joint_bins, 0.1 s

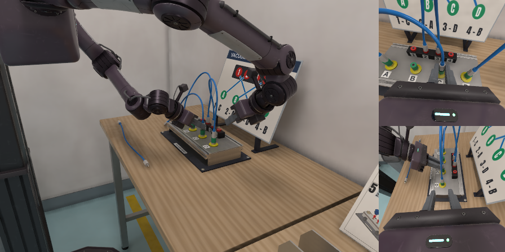R joints 83 50 -113 62 -48 58 19, 541 -267 183, -6 77 -64, 100 8 0, 32. L joints 38 0 -97 71 54 -69 50, 524 -88 107, 82 7 -57, 9 -100 0, 15. Torso joints 898. Base. Camera 55 -902 478, 43 82 -37, 89 -46 0

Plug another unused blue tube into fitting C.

128 128 128 128 128 128 128 73 127 128 128 126 127 129 129 0 128 128 128 128
